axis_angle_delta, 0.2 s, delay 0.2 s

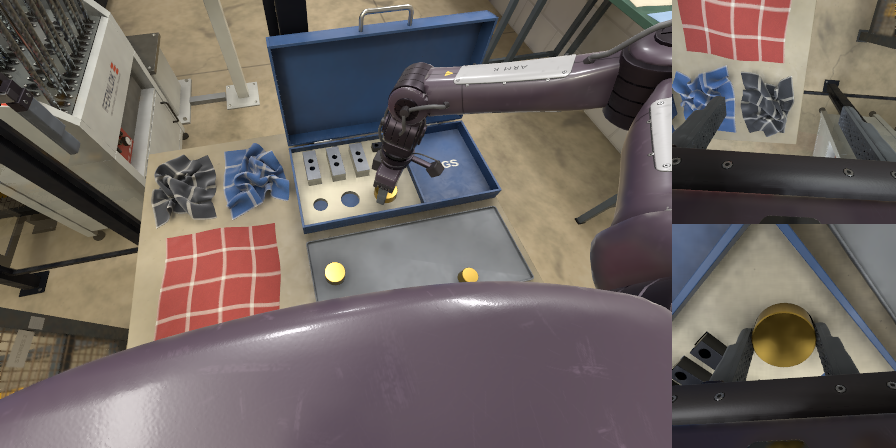R 483 -218 39, 0 0 -100, -79 61 0, 58. L 445 343 355, 0 0 -100, 0 100 0, 110. Base. Head -11 63. Camera 119 -12 637, 44 -9 -89, -20 -98 0

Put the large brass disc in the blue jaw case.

right position: -0.1 0.0 -0.3; gripper: 4.8
left position: 0.0 0.0 0.0
base: 0.0 0.0 0.0
head: 0.1 -0.1
